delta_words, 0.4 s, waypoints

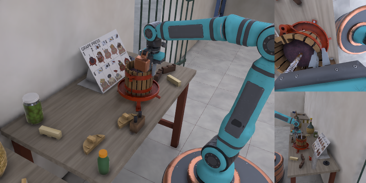R 99 656 1182, 0 100 0, 87 0 -49, 12. Camera 837, 2 55 84, 100 -4 0

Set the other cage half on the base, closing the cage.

R left 1 away 1 tipaway 0 open 12
